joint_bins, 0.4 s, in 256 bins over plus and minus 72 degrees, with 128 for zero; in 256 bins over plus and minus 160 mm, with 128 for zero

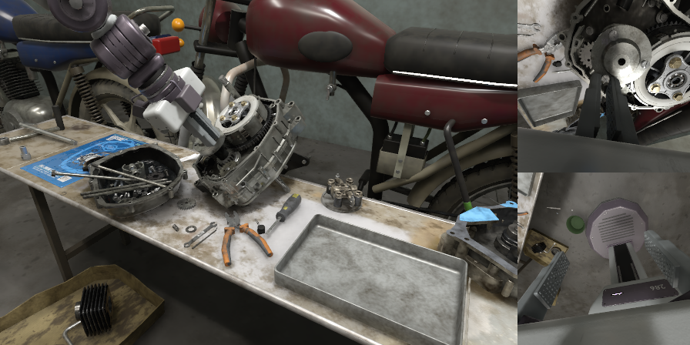R joints 138 4 -85 115 -72 47 -149, 306 43 493, 0 0 -100, 0 -100 0, 104. L joints 58 102 -100 103 -12 -7 37, 378 612 153, 59 10 -80, 59 63 51, 9. Torso joints 528. Camera 287 14 406, 25 85 -47, 96 -29 0

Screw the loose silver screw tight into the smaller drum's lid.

128 128 128 128 128 128 128 255 117 128 133 128 134 128 46 16 128
